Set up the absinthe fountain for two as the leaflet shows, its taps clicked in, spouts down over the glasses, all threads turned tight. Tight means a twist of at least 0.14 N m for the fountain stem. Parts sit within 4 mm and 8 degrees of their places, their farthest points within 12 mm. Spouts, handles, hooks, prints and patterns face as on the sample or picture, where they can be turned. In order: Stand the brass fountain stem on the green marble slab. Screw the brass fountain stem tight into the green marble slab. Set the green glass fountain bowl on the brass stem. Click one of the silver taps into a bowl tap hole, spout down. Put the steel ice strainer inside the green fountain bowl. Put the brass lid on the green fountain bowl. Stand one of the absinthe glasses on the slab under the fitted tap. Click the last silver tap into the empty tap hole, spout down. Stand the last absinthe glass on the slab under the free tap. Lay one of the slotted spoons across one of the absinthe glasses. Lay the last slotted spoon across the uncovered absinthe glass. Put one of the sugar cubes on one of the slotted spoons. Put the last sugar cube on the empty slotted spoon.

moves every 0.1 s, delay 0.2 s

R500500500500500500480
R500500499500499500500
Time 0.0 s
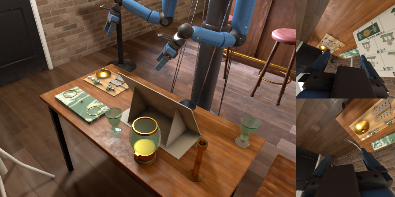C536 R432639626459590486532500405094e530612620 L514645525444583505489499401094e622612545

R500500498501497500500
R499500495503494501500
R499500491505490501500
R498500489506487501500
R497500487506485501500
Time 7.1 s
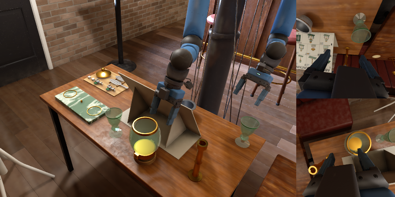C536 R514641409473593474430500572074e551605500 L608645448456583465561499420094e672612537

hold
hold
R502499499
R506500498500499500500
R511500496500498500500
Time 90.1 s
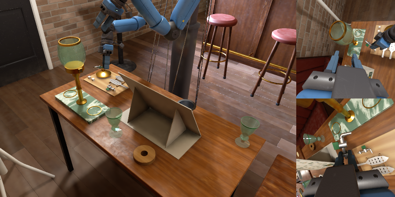C536 R442658536497583444450547573017e496612629 L444591511439578489555553565041e532602537

R510485488493483505500 L515505499487513500500
R510484488493483505500 L515506499487512501500
R510484488493484505500 L515507500487512501500
R511485489493484505500 L515507500487513501500
R511485489492483505500 L515507499487513501500
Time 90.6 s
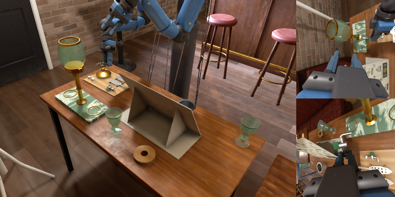C536 R447650529508575434425548546017e495612628 L453595511434574485567566535041e543607540

R510484489492483505500 L515508499487512501500
R510484489493484506500 L515508500487513500500
R511485489493484506500 L515508500487513500500
R511485489493483505500 L515508500487512501500
R510485489493483505500 L514508500487512502500
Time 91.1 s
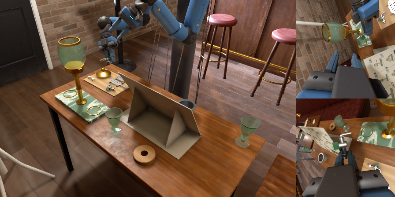C536 R453641523522567429411544513017e492612625 L461599510430569484570571500041e556611545

R511484490493483505500 L514508500486512501500
R511484490493483505500 L515509500486512501500
R510485490493484506500 L515510500486512501500
R510485491493484506500 L515511500486512501500
R510484491493484505500 L513511500486511502500
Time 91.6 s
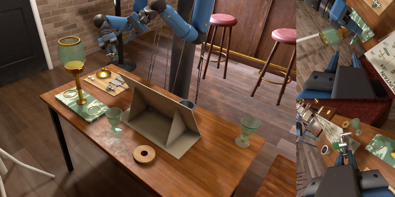C536 R459633517539561430408534478017e487612619 L469604510424563484565568466041e570612551

R509486492494485504500 L509511499487510502500
R508489493495487504500 L505511499489508501500
R505492495496491503500 L501508499493506500500
R503495497498495502500 L498504499496503500500
R501497499 L498502500498501500500
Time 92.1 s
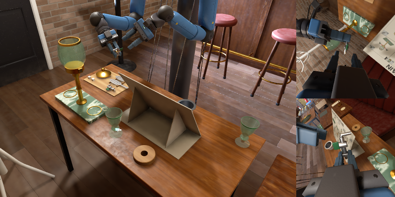C536 R464626513552557436416521451017e482611612 L474610510420558484554558439041e581612558

hold
L500499500
hold
hold
hold
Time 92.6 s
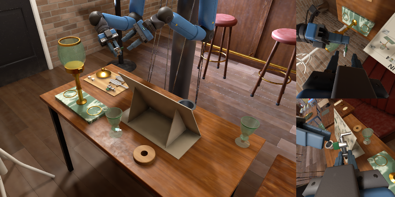C536 R464625512553557437417520448017e481611610 L474611510420557484553557437041e581612558

hold
hold
R499500500
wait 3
L497503500
L492507499
L486511498500500501500
L481514498
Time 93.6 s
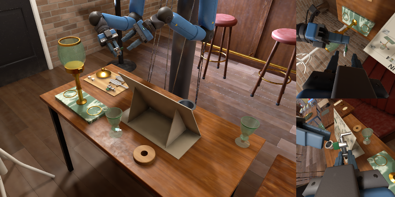C536 R464625512553557437417520448017e481611610 L473611510420557484553557437041e581612558

L482514497
L485511497
L490507498
L493504499
L497502500
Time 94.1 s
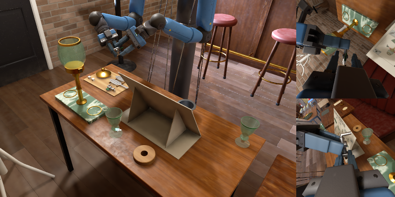C536 R464625512553557437417520448017e481611610 L464618508419557484553557437041e577612555

L499501500
hold
L500500500500500500466
hold
hold
L501499500
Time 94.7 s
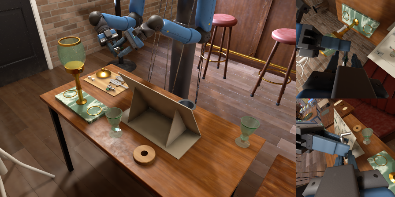C536 R464625512553557437417520448017e481611610 L462619508419557484553557437041e576612554

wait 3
L500500500
hold
hold
R500500500499500500527
hold
hold
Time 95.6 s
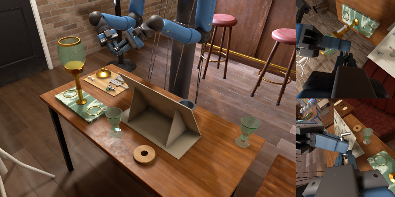C536 R464625512553557437417520448017e481611610 L462619508419557484552557437016e576612554

hold
hold
hold
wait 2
R498496504 L505496501
R494493508 L510493502
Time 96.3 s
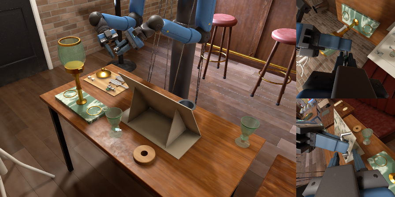C536 R464625512553556437417519448044e481611611 L462619508419557484553557437016e576612554

R489487514 L514490503
R485484520501499500518 L515487502
R482490523502498502500 L508486496500499500500
R482502523503496505500 L496487487500498500500
R482519523505494508500 L481490476500497500500
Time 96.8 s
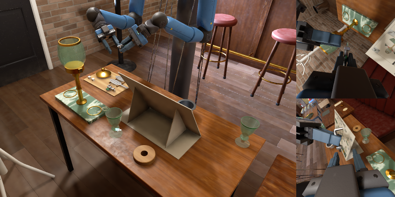C536 R459620518553557437417520448044e480611611 L468615509419557484552557437016e579612556

R481534523506493510500 L469493469500497500500
R482544523506493510500 L467493468500497500500
R484548523507493511500 L471494472500496500500
R486548522507493512500 L480495480
R487548521507492512500 L489495489
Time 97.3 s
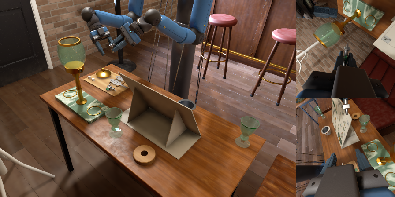C536 R449633531550569448421512441062e479611613 L457610496420557481555557440016e564612547

R488549520507492511500 L496497496500499500500
R488549518507493511500
R488549517507493512500 L500500500
R489549516507493512500
R492544512506494510500
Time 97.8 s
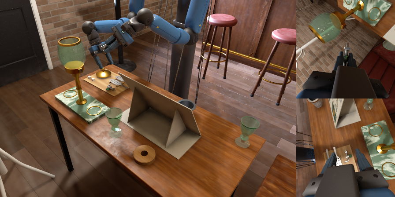C536 R442660542540584465428505430062e480611614 L451608490421557478557557442016e557611542

R495536508505495508500
R497525504503496506500
R499515502502498504500
R500506500
R501501500500500501500
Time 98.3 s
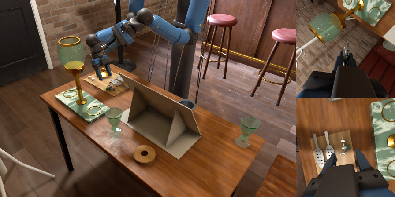C536 R438682548529593477436501423062e479611613 L451608490421557478557557442016e557611542

hold
hold
hold
R500505499
R501511497
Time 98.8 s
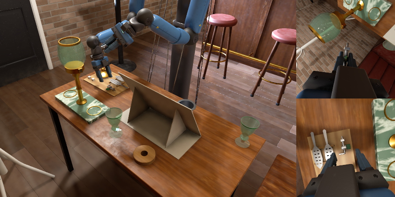C536 R438684548527594478437500423062e480611613 L451608490421557478557557442016e557611542

R503519495
R505524494500499501500
R506524495
R505520496
R504514497
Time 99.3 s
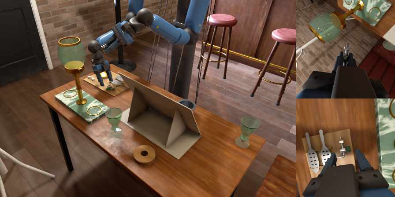C536 R439692546527594478437500422062e478611611 L451608490421557478557557442016e557611542

R503509498
hold
R501501500
R500500500500500500464
hold
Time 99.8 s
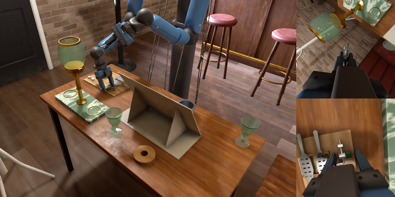C536 R441699544526594478437500422062e476610609 L451608490421557478557557442016e557611542

R500499500
hold
hold
hold
hold
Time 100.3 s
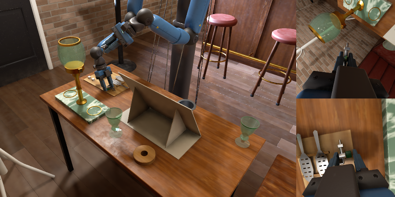C536 R441699544526594478437500422039e477610609 L451608490421557478557557442016e557611542

hold
R500494500 L500500500501499499500
R500487500 L498501499503497499500
R500480501500501499500 L496502498506495498500
R500476501500503498500 L495503497510493496500
R499480499499507496500 L494503496513492495500
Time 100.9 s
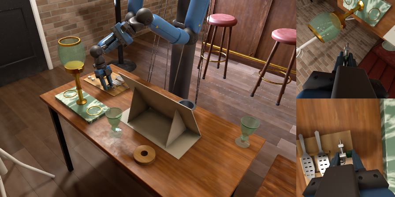C536 R441696544526594478437500422038e477610610 L450609489422558478559558444016e556611542

R498487499499511493500 L493504496514490495500
R496489499499514491500 L492504496514489495500
R495489499499515490500 L491504496514490494500
R494490499499516489500 L492503496515490494500
R493490500500516489500 L492503496515490495500
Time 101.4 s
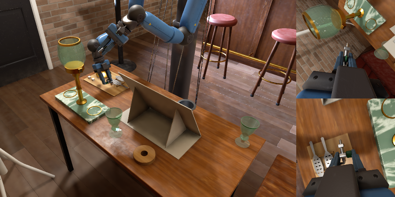C536 R440687544531591472426505433038e478611612 L447611487431569480572563469016e547608536

R493490500500515489500 L492503496514489495500
R493490500500514488500 L492503496514489494500
R493491500501514488500 L492503496515490494500
R493491500502514488500 L492502496515490495500
R493491500502514488500 L493502496514490495500
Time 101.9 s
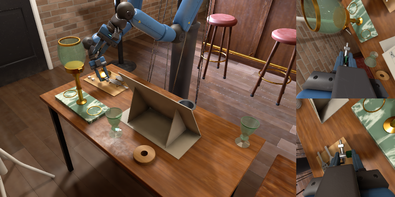C536 R436681544540583461412523457038e475610612 L442613485442581489581559502016e536602530

R493491500502514487500 L493503496514490495500
R493492501502514487500 L492503497515489495500
R492492501502513487500 L492502498515489494500
R493492500503512487500 L492502498514490494500
R493492500503513486500 L492503498514490495500
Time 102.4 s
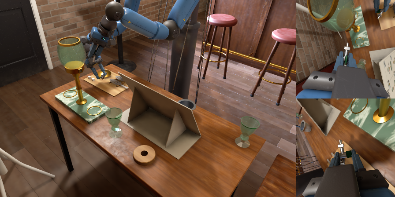C536 R432677544548574452413545483038e470609611 L438615483452587502583545534016e527595522

R492491501503513486500 L491504498515490495500
R493492501504512486500 L492504498515490495500
R493492501504512486500 L493505500514489495500
R493492501504512487500 L493506501514489495500
R493492501505511486500 L494505502513491495500
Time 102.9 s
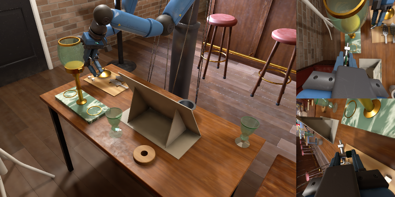C536 R428672544553564444426567507038e464607610 L433617482459589519577523559016e520587515

R493492501505511486500 L496505503511493496500
R492492500504511486500 L498504503507495498500
R493493500504511485500 L499502501504497499500
R493492501505511485500 L500501501502498499500
R493493501506510486500
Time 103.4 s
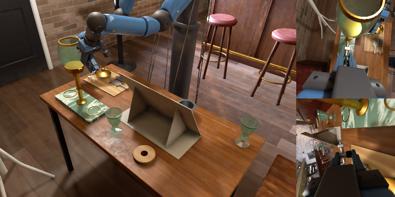C536 R424668545556554437451583527038e459605610 L430620483462587532567502574016e516581511

R493493501505510486500
R492492501505510485500
R492493500506510485500
R492493500506510485500
R493493500505510485500
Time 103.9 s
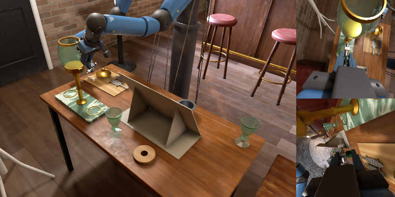C536 R420664545557544431483589543038e454603610 L430621483462587533566500575016e516581511

R493493500505510485500
R493493500506510485500
R492493500506509485500
R492493500505509485500
R492493500505509485500
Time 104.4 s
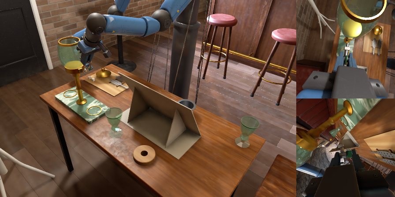C536 R415661545555536425517583553038e450602611 L430621483462587533566500575016e516581511

R493494500505509485500
R493494500505509486500
R496496500503505491500
R499498500
hold
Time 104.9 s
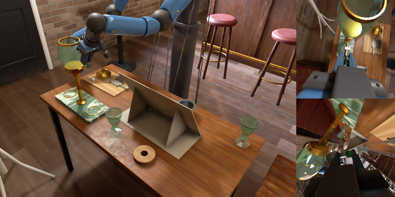C536 R411657545550529419549568555038e448600612 L430621483462587533566500575016e516581511

hold
R497497500503504493500
R493494499505508486500
R492494499505509485500
R492494499505509485500
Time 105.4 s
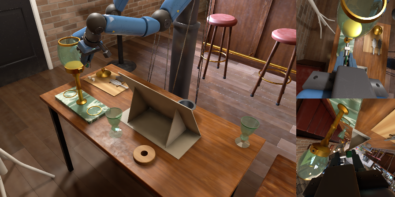C536 R410656545550528418555563554038e448600612 L430621483462587533566500575016e516581511

R492494499505509484500
R492494498504509484500
R492494498504509484500
R492493498504509484500
R492494498504509484500
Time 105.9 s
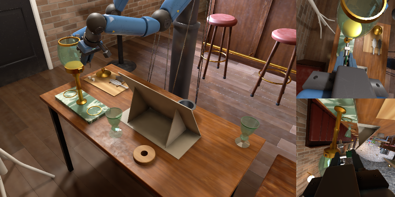C536 R405653544542522412580537548038e447600613 L430621483462587533566500575016e516581511

R492494498504509484500
R492494498503509484500
R492494498503509484500
R492494498503509483500
R492494497503509483500
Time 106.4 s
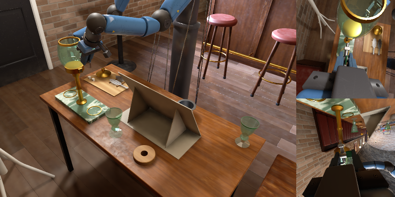C536 R401650542533517407594507534038e449601614 L430621483462587533566500575016e516581511

R493495497502509484500
R493495497502509484500
R492495497501509484500
R492495496501509484500
R492495496501508483500
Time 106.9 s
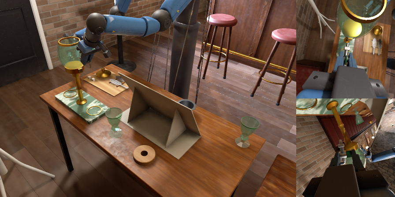C536 R396647541521513403595474517038e453603615 L430621483462587533566500575016e516581511

R492494497500508483500
R492495497500509484500
R492495496500509484500
R492495496499509483500
R492494496499509483500
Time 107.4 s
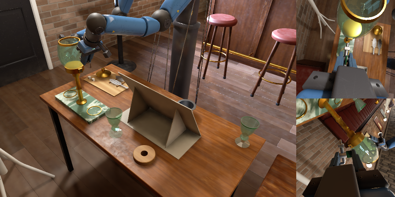C536 R392645539509510401584445502038e457605615 L430621483462587533566500575016e516581511

R493495495498509484500
R493496495497509484500
R492496496497509484500
R492495496497509484500
R493496495497509484500
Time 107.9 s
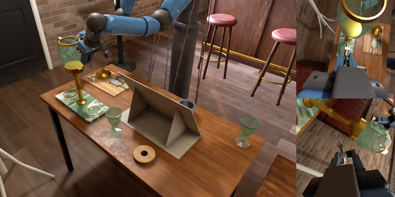C536 R387642536494506400561422492038e461607615 L430621483462587533566500575016e516581511

R493495494496509484500
R494496494495509484500
R494496495494509484500
R495496494494508484500
R495496494494508485500
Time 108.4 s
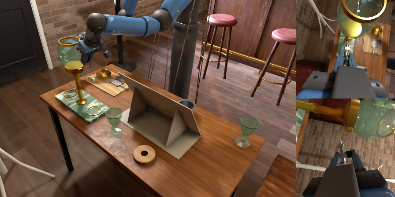C536 R383640533479503402532406490038e465608615 L430621483462587533566500575016e516581511

R497498494494508487500
R498498495495506489500
R499498496496504492500
R499499498497503495500
hold
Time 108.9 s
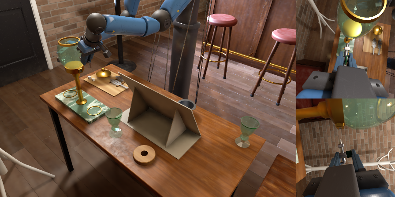C536 R381639530466500406505400498038e469609615 L430621483462587533566500575016e516581511

hold
hold
hold
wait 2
L500504501
L501511502500501500500
